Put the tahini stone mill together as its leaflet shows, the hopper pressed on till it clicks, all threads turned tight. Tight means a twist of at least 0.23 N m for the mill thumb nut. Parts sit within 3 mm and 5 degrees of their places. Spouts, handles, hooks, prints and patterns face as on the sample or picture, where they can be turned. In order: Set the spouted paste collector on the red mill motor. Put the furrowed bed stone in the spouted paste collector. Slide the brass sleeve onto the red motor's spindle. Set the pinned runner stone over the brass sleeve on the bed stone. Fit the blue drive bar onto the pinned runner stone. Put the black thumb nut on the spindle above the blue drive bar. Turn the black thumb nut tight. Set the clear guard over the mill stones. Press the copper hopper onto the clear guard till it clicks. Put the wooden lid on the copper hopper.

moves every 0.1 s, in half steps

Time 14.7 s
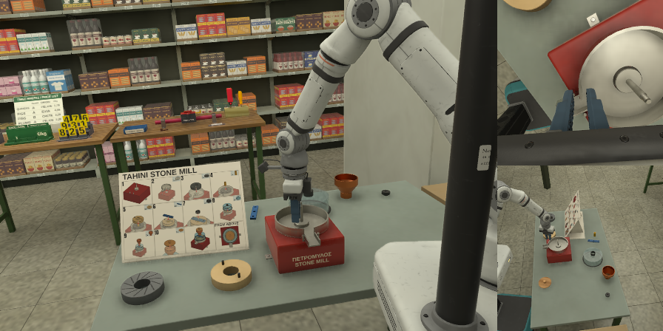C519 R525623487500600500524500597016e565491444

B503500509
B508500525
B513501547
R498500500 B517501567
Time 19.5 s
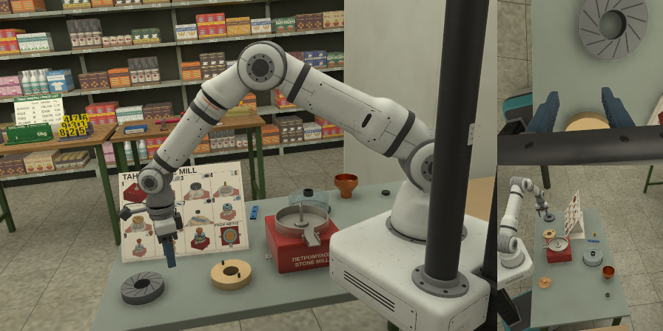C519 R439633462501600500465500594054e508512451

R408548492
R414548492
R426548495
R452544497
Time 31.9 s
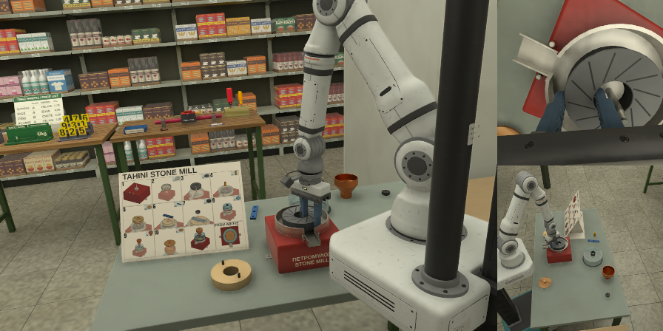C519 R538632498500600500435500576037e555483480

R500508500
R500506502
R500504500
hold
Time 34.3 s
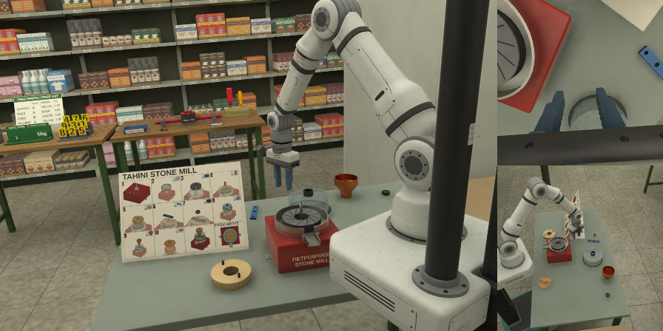C519 R520622545500600499435500576040e555491493

R438540583
R432540579500500500500
R429540575
R423538569
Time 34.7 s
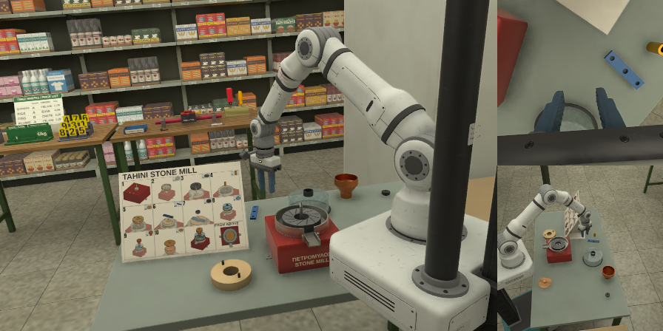C519 R506631562500600499435501576040e546507505

R421538566
R419538564
R417538562
R419536556
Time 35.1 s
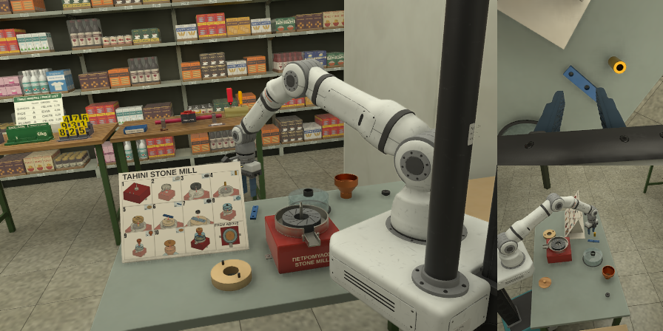C519 R488639575500600499435501576040e537527512

R427532551
R445524541
R459518529
R478508516
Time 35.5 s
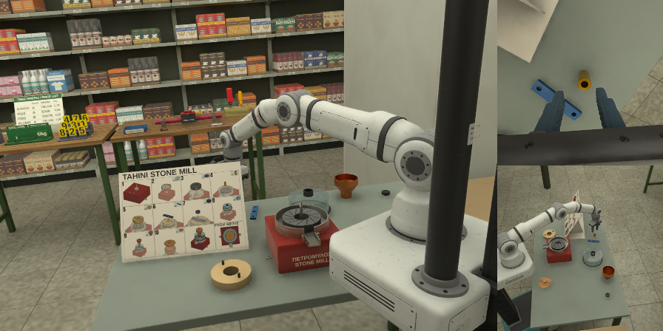C519 R478644582500600499435501576040e531548515

hold
hold
hold
hold
hold
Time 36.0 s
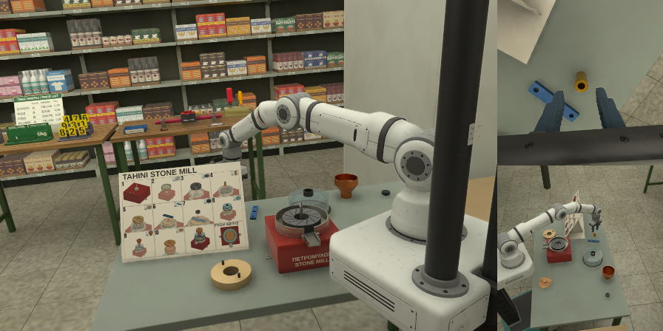C519 R477644583500600499435500576040e531550515

R498514500
R494530500
R494542500
R498540500
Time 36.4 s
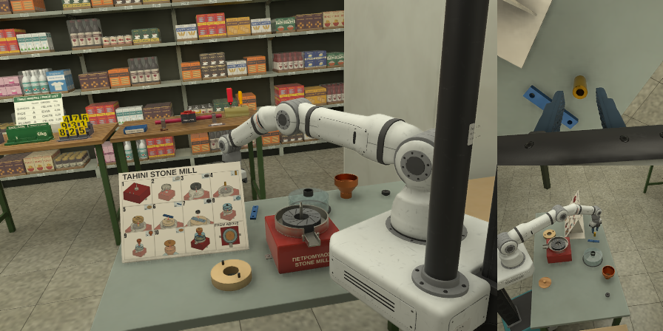C519 R476649583500600499435500576040e530555516

R500534500
R500526500
R500518500
hold
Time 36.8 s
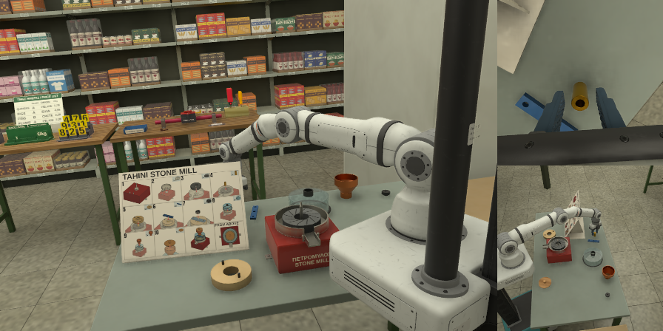C519 R476655583500600499435500576040e530560516

hold
R500498500500500500460
hold
hold
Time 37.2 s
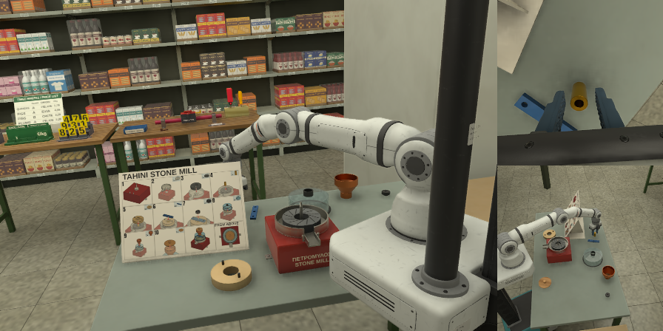C519 R476655583500600499435500576033e530560516

hold
hold
hold
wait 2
R500482500
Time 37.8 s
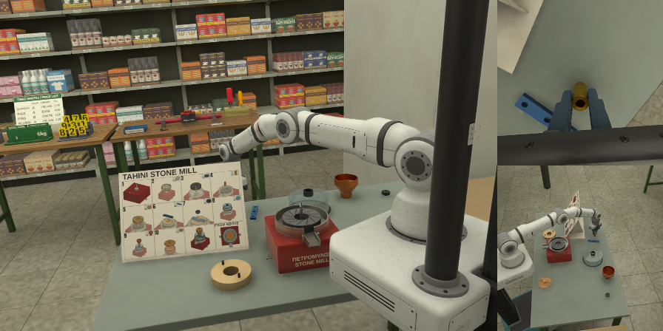C519 R476655583500600499435500576019e530560516

R504464498
R520448486
R543444471
R563444455
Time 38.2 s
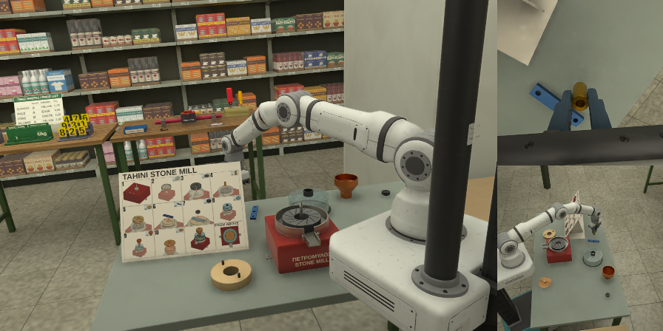C519 R481646580499600500435500576019e532545515

R575448447
R581454444
R583456442498500500500
R581456438
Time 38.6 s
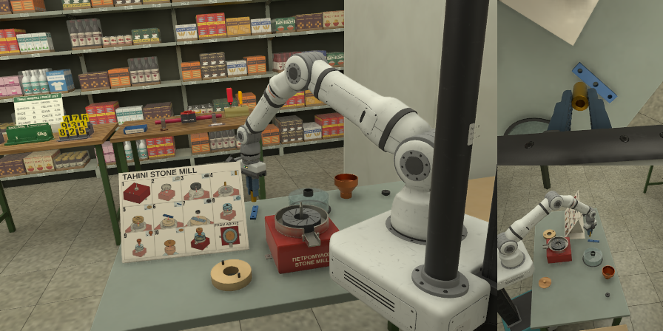C519 R497636569499600500435499576019e540519510

R577456435
R571456431
R565456427
R560456421
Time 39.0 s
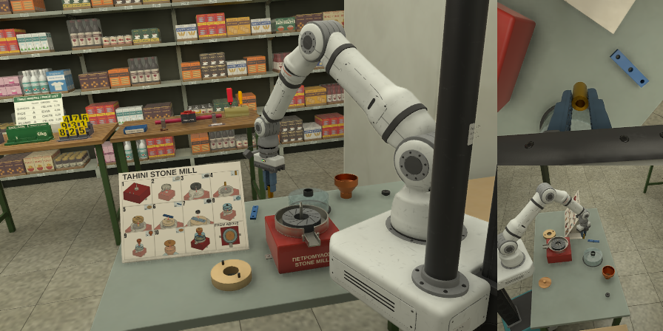C519 R512627555499600500435499576019e549501501

R554456417
R546456413
R540456411
R534456407
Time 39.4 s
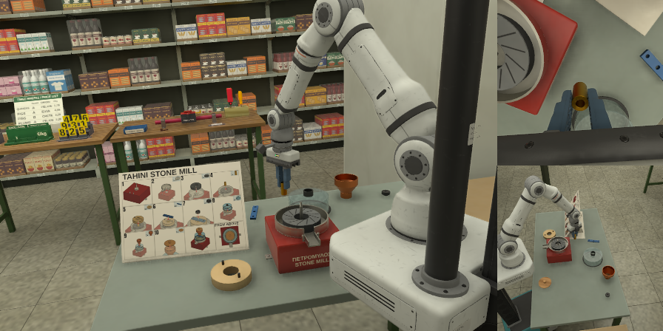C519 R522618537499600500435500576019e557487489

R530456405
R526458404
R524460404
R524468408
